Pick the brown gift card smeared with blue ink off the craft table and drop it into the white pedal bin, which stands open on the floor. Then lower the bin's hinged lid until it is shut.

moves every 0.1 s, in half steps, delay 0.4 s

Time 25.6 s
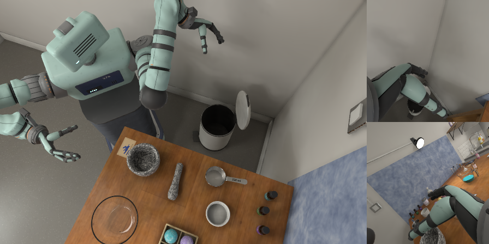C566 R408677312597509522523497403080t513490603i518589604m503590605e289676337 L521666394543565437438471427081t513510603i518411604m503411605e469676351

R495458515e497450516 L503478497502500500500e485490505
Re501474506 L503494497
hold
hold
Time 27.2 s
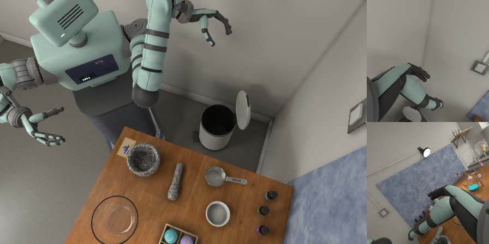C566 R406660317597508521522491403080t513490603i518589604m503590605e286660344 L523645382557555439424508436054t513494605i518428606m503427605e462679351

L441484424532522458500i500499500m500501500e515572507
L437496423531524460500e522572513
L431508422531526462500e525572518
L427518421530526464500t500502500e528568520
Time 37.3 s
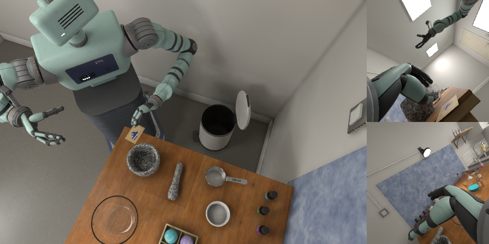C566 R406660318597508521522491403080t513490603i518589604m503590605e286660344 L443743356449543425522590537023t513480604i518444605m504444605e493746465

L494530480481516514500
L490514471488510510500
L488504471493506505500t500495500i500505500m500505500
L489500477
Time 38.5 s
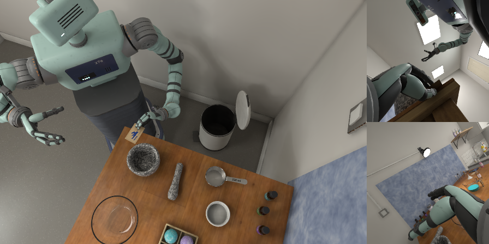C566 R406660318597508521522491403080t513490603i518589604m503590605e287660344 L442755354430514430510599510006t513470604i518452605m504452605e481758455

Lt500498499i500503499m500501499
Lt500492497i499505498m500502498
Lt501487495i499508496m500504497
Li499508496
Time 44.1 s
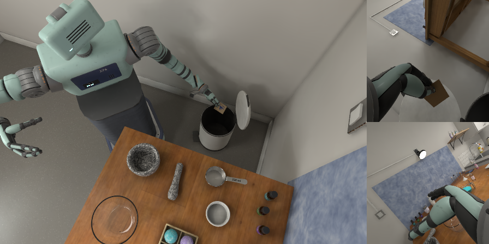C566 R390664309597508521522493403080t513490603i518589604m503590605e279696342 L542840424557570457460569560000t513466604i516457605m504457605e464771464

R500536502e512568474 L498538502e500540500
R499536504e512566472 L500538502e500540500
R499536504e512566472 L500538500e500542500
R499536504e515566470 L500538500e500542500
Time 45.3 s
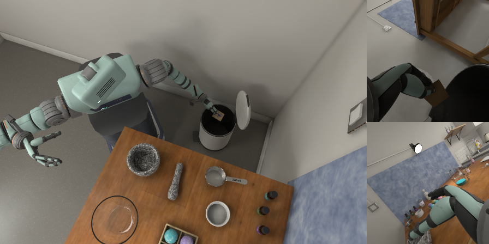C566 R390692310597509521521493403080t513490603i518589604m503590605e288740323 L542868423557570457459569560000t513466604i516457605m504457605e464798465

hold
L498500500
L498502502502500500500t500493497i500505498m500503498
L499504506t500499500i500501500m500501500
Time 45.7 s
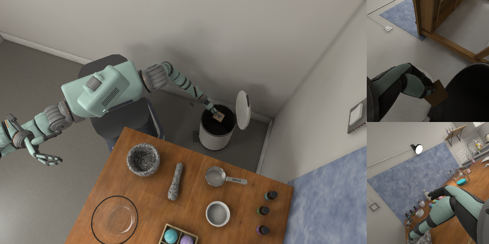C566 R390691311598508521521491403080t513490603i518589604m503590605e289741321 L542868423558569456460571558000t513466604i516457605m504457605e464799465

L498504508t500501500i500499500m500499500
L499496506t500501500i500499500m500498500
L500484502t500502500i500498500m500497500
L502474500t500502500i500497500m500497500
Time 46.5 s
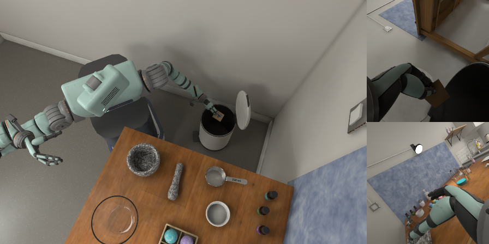C566 R390692311597508521522492403080t513490603i518589604m503590605e288741321 L542867424558569457460570559001t512468604i517455606m504455605e463797467

L529412496502498500500t500516500i501484500m500485500
L536408495502498500500m500489500
L540410496502496500500m500494500
L542414495502496500500
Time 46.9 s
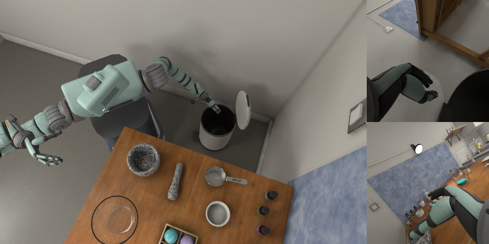C566 R390692311597508521522492403080t513490603i518589604m503590605e288741321 L545855423559570459459569560029t512482604i517440606m504441605e460791473

L548416496502498498500
L556420498504496499500
L564428499504496501500
L572440499504496501500
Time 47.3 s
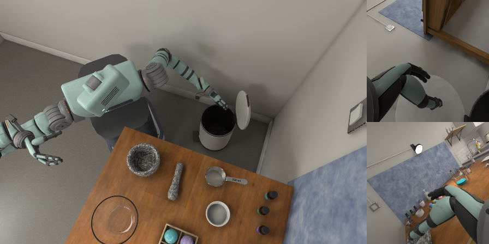C566 R390692311597508521522492403080t513490603i518589604m503590605e288741321 L554835422559572462457567560055t512495604i518427606m504427605e463781480

L582454501504494499500
L587472506504494499500
R498498502 L576494506504496501500
L548526504
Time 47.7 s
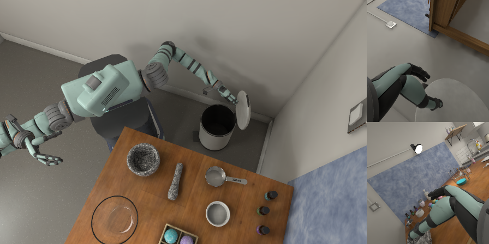C566 R390692311597508521522492403080t513490603i518589604m503590605e288741321 L567819421559573466455565561056t512495604i518427606m504427605e475772483

L522546503
L508540502500498498500
L502526502t499499500
L500514502
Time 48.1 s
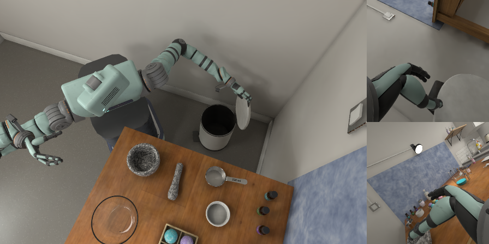C566 R390692311597508521521492403080t513490603i518589604m503590605e288742321 L584815422560574470453563562056t512495604i518427606m504427605e488770479

Lt497498500
Lt496498500
Lt496497500i501503500
L494502501500500500500i501504500
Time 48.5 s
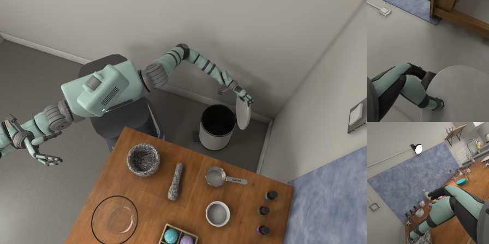C566 R390692311597508521521492403080t513490603i518589604m503590605e288742321 L586822422560574471453563561058t515497604i517425605m504427605e489775477

L478500495498498500500t495497500
L459496491496498499500t496497500i501505500
L441496487496498499500t497497500
L428500484494496499500
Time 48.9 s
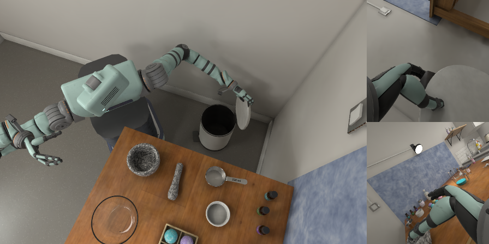C566 R390692311597508521522492403080t513490603i518589604m503590605e288742321 L585823422560574471452563561058t514496604i517424605m504427605e488775477

L416506482492496498500t501500500
L410512483490496500500t502501500i501501501
L409522485490496500500t503501500i501500501
L413532487490496500500t502501500
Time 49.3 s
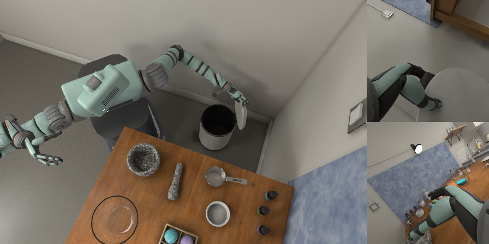C566 R390692311597508521521492403080t513490603i518589604m503590605e288742321 L574823419561573470450565557054t510494604i518428605m504427605e476780478

L416540490490496500500i500499500
L422550493492496500500i499499500
L427558499492498500500
L433564500490498500500
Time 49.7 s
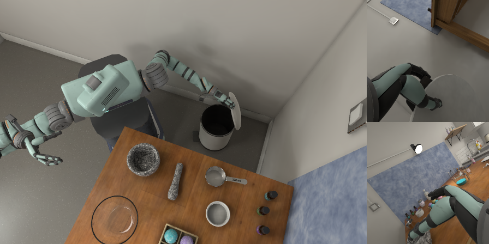C566 R390692311597508521521492403080t513490603i518589604m503590605e288742321 L554828415563571467448569550054t512494604i519428606m504427605e455788475

L438570501490496500500i499500499e462516467
L444578502491496502500e484514478
L451582502491496502500e503514486
L456580503491496502500e517516489
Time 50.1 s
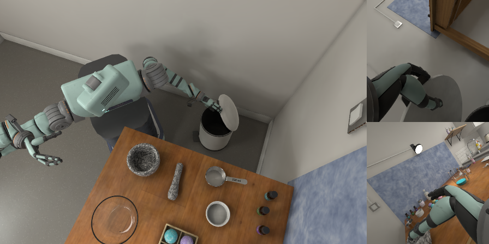C566 R389692311598508521521492403080t513490603i518589604m503590605e288742321 L537840414564568464448573544056t513495604i519426606m504425605e439793467

L463576502491496502500e522522484
L471570504
L479558502498498502500
L485548501498498502500
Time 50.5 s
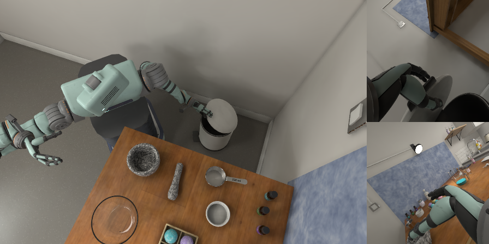C566 R390692311597508521522492403080t513490603i518589604m503590605e288742322 L525858414565565462446576537056t513495604i517427605m504426605e439797463

L492540500
L496530501
L498518502
L500510500
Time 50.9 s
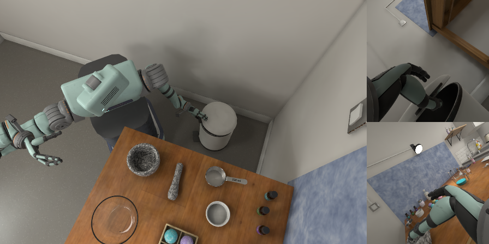C566 R390692311597508521521492403080t513490603i518589604m503590605e288742322 L520872414566564461445577533056t513495604i517427605m504426605e443802458

L500506502
L500504502
L500504500
L500506500t499499501
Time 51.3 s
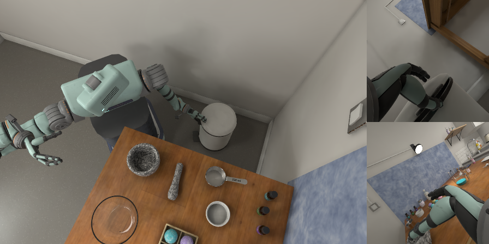C566 R390692311597508521522492403080t513490603i518589604m503590605e288742322 L520877414566564461445577533056t513495604i517427605m504426605e445805455

L500506500
L500506502500502500500t499503501i500496501m500496500
L493506503500504500500t499510500i500490501m500491500
L484504501500508500500t500515498i500486500m500486500
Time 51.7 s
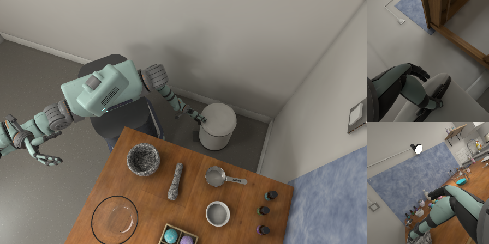C566 R390692311597508521522492403080t513490603i518589604m503590605e288742322 L519879414566564461445576533057t513496604i517427605m504426605e446806454

L471500500500514500500i500489499m500488500
L463488500500520500500
L457464501500526500500
L459440499500530500500
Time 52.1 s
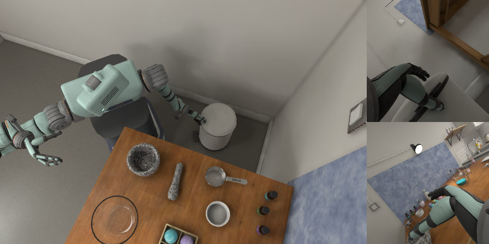C566 R390692311597508521522492403080t513490603i518589604m503590605e288742322 L518880414565564459446577535075t512505605i518417606m504418606e447806454

L471424500498528500500e509436573
L484422501498522502500e527432573
L491436502498516502500e521446554
L496454501498512500500
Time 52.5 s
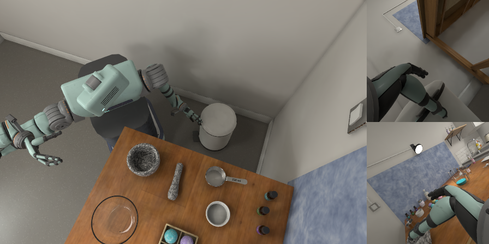C566 R390692311597508521522492403080t513490603i518589604m503590605e288742322 L509873414556565448453576545081t512511603i518413605m504411606e445799463

L500476500
hold
hold
hold
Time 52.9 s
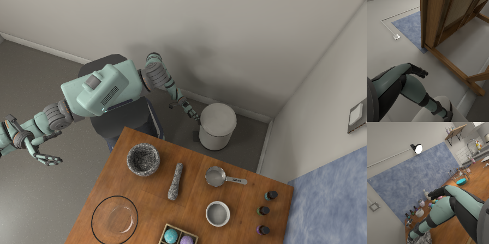C566 R390692311597508521522492403080t513490603i518589604m503590605e288742321 L506859413548565441459576550081t512511603i518413605m504411606e448787475

hold
hold
hold
hold
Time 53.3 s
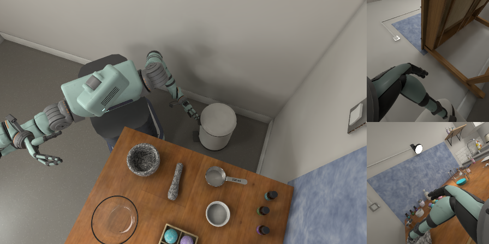C566 R390692311597508521522492403080t513490603i518589604m503590605e288742321 L506859413548564441460576550081t512511603i518413605m504411606e449786475

hold
hold
hold
hold
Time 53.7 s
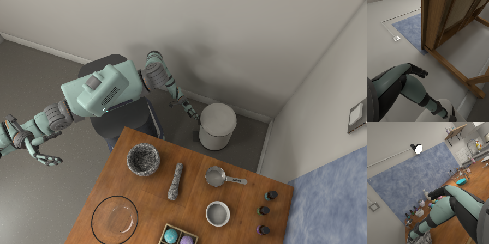C566 R390692311597508521522492403080t513490603i518589604m503590605e288742321 L506859413548564441460577550081t512511603i518413605m504411606e449786475

done
